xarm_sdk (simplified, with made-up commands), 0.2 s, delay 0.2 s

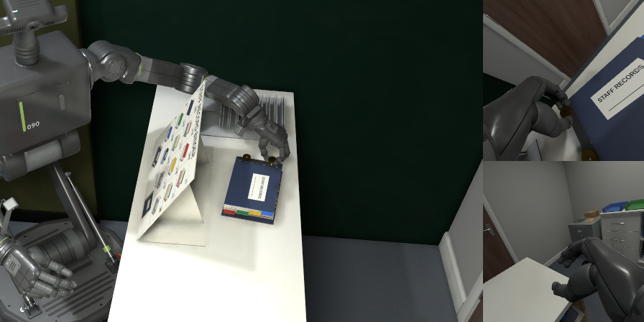R 589 -207 201, 46 71 -53, 89 -35 29, 35, tips 15 22 124, 24 72 125, 7 72 125, -10 40 66, -21 39 60. L 449 550 65, -2 7 -100, -83 -56 -3, 16, tips 15 -31 124, 23 -62 125, 7 -63 125, -10 -43 56, -22 -42 51. Base. Camera 1427 -524 1383, -53 51 -68, 63 77 9
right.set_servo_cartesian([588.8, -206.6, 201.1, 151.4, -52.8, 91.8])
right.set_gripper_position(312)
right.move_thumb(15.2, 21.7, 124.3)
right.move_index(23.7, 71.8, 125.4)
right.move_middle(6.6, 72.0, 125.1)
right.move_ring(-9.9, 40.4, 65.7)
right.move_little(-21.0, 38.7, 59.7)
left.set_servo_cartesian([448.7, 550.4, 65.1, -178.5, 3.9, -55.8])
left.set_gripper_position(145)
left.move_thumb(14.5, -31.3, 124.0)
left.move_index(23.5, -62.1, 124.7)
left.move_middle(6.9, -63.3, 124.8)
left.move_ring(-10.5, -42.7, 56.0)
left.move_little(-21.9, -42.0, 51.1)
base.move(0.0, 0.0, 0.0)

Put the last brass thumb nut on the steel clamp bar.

right.set_servo_cartesian([588.9, -206.7, 200.9, 151.4, -52.8, 91.8])
right.set_gripper_position(310)
right.move_thumb(15.3, 21.8, 124.3)
right.move_index(23.5, 72.1, 125.4)
right.move_middle(6.6, 72.4, 125.1)
right.move_ring(-9.9, 40.9, 64.8)
right.move_little(-20.7, 38.6, 59.8)
left.set_servo_cartesian([448.5, 550.2, 60.1, -178.5, 3.9, -58.3])
left.set_gripper_position(13)
left.move_thumb(15.6, -47.4, 118.8)
left.move_index(22.5, -56.6, 123.0)
left.move_middle(6.3, -52.5, 120.7)
left.move_ring(-10.7, -42.8, 55.8)
left.move_little(-21.3, -41.6, 51.4)
base.move(0.1, 0.0, 0.0)
